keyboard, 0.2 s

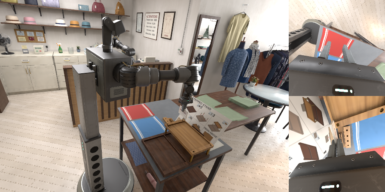R 393 644 1063, -1 100 0, -93 -1 -37, 4. L -114 552 1437, 0 100 0, 82 0 57, 38. Base. Camera 854, 4 45 89, 100 -8 0

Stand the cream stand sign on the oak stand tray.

R> d22 f1 s40 q1 x4
